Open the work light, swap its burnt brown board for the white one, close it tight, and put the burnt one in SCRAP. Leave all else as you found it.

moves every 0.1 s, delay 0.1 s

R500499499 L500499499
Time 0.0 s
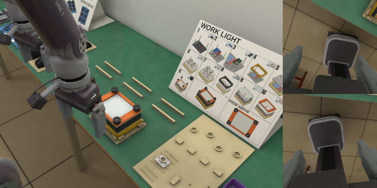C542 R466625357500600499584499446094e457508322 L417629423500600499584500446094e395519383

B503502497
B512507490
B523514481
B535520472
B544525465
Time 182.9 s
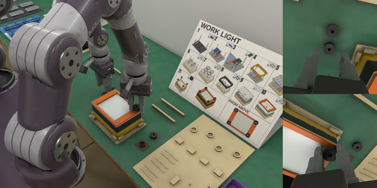C542 R497666410501600500593499463024e478550377 L462676451500600500566500425038e438555434

R499500499500562501500
R499500499501561501500
R499500499501561501500
R499500499501562501500
R499500499501562501500
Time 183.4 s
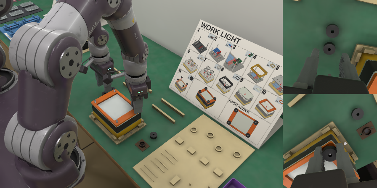C542 R497666410501600500518500402024e478550377 L462676451500600500566500425038e438555434

R499500500501561501500
R499500500501561501500
R499500500501561501500
R499500500501562500500
R499500500500562500500
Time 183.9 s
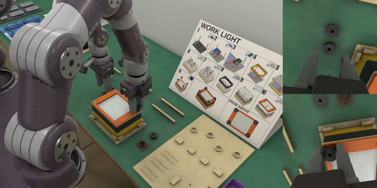C542 R497666410500600500419500441024e478550377 L462676451500600500566500425038e438555434

R499500500500561500500
R499499500501553500510
R499499500501511500500
R499499499500466500500
R500499499500443500500
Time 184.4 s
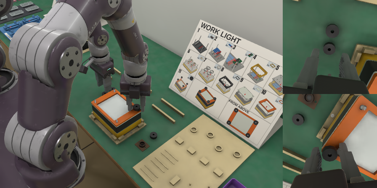C542 R497666410500600500400500502034e478550377 L462676451500600500566500425038e438555434

R500499499500439500500
R500500499500439499500
R499500500500438499500
R499499500500438500500
R499499499500439500500
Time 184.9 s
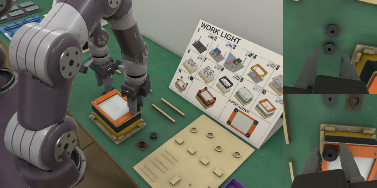C542 R497666411500600500465500406034e478550377 L462676451500600500566500425038e438555434

R500499499500439499500
R500499499500438499500
R499499499500438500500
R499499499500439500500
R500499499500439499500
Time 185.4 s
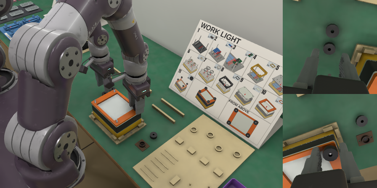C542 R497666410500600500561500420034e478550377 L462676451500600500566500425038e438555434

R500499499500439499500
R499500499500439499500
R499500500500438499500
R500499500500438499500
R500499499500439499500
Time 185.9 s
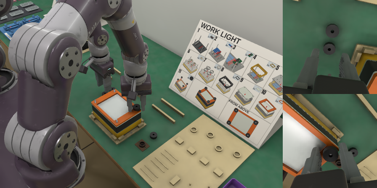C542 R497666411500600500595500531034e478550377 L462676451500600500566500425038e438555434

R500499499500439499500
R499499499500439499500
R499499499500439499500
R499499499500438499500
R500499499500438499500
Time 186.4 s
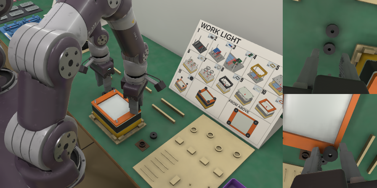C542 R497666410500600500525500597034e478550377 L462676451500600500566500425038e438555434

R500499499500439500500
R500500499500439500500
R500500500500447499482
R499499500500488499500
R499499499500534500500
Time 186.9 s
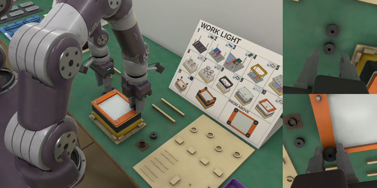C542 R497666410500600500435500576024e478550377 L462676451500600500566500425038e438555434

R499499499500557501500
R499499499500562501500
R499499499501562500490
R499499499501561500500
R499499500501561501500
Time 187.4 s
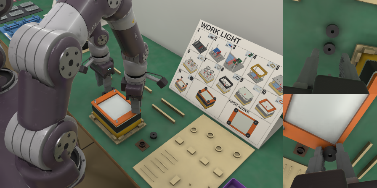C542 R497666410501600500527500596023e478550377 L462676451500600500566500425038e438555434

R499499500501562501500
R499499500501562501500
R499499500501562501500
R499499500501561501500
R499499500500561501500
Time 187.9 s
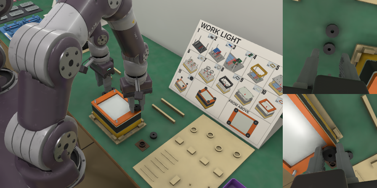C542 R497666410500600500598500518023e478550377 L462676451500600500566500425038e438555434

R499499500500561501500
R499499500500562501500
R499499500500562501500
R499499500501562501500
R499499499501561501500
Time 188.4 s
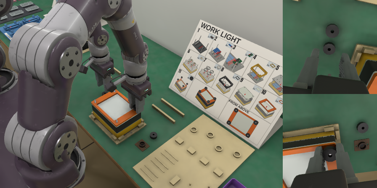C542 R497666410501600499549499413023e478550377 L462676451500600500566500425038e438555434

R499499499501561501500
R499499499501562501500
R499499499501562501500
R499499500501561501500
R499499500501561500500
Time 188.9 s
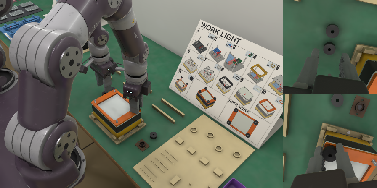C542 R497666410500600499443499418023e478550377 L462676451500600500566500425038e438555434

R499499500501562500500
R499499499501562500500
R499499499501561500500
R499499499501557500500
R499499500501536500500
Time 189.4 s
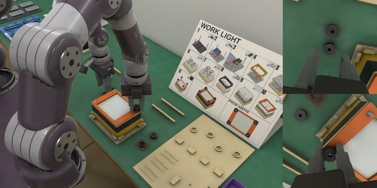C542 R497666410500600499400500504023e478550377 L462676451500600500566500425038e438555434

R499499500501514500500
hold
hold
R499499499500475500511
R499499499500450500500
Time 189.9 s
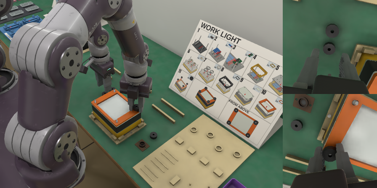C542 R497666410500600500403500523023e478550377 L462676451500600500566500425038e438555434

R499499500500439499500
R500499500501438499500
R500499499500438500500
R500499499500439500500
R499499499500439500500
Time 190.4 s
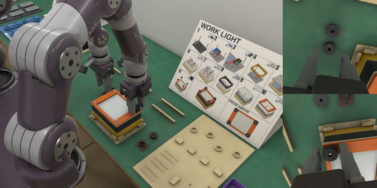C542 R497666410500600500445500417034e478550377 L462676451500600500566500425038e438555434

R499499499500439500500
R500499499500438499500
R500499499500438499500
R499499499500439500500
R499500499500439500500
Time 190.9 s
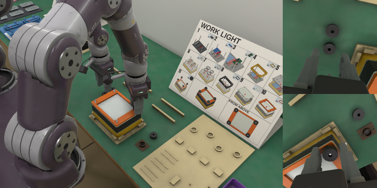C542 R497666410500600500551500414034e478550377 L462676451500600500566500425038e438555434

R500500500500439499500
R500499500500439499500
R499499499500438499500
R499499499500438499500
R500499499500439499500
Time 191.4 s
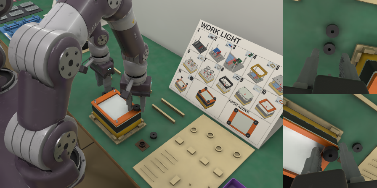C542 R497666410500600500600500498034e478550377 L462676451500600500566500425038e438555434

R500499499500439500500e502499504 Le499500500
R500499499500439500500
R499500499500438499500
R499500499500438499500 L499500499
R499499499500439499500
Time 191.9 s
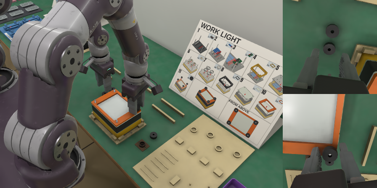C542 R497666410500600500535500594034e478550378 L462676451500600500566500425038e438555434

R500499499500439499500
R500499499500438499500
R499499499500439499500
R499499499500447500482
R499499499500488500500
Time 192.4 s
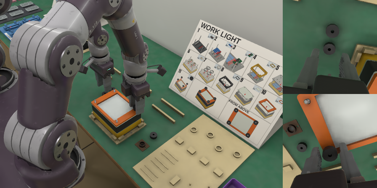C542 R497666410500600500440500580034e478550378 L462676451500600500566500425038e438555434

R500500499500534500500
R500500500501557500500
R500500500501562501500
R500500499500562501500
R500500499500562501490
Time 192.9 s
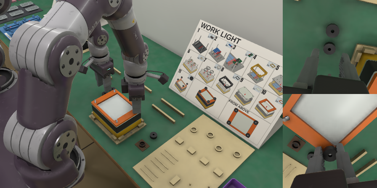C542 R497666410500600500505500600024e478550377 L462676451500600500566500425038e438555434

R500500499500561500500
R499500499500561500500
R499500500500562500500
R499500500500562501500
R499500500500561501500
